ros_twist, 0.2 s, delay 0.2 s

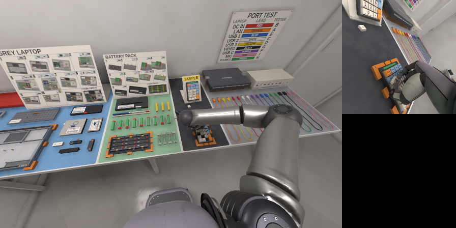R 445 -207 47, 1 1 -100, 32 -95 0, 6, tips 14 24 91, 15 50 92, 6 37 56, -8 35 50. Base. Head -8 52. Camera 125 -12 620, 61 -8 -79, -14 -99 0

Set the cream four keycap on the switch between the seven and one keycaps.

twist: {linear: {x: -0.023, y: -0.004, z: -0.023}, angular: {x: 0.02, y: -0.03, z: -0.23}}
gripper: {position: 0.000}
thumb: {thumb_x: 0.000, thumb_y: 0.000, thumb_z: 0.000}
index: {index_x: 0.000, index_y: 0.000, index_z: 0.000}
middle: {middle_x: 0.000, middle_y: 0.000, middle_z: 0.000}
ring: {ring_x: 0.000, ring_y: 0.000, ring_z: 0.000}
cmd_vel: {linear: {x: 0.000, y: 0.000}, angular: {z: 0.00}}
head: {pan: 0.00, tilt: 0.00}
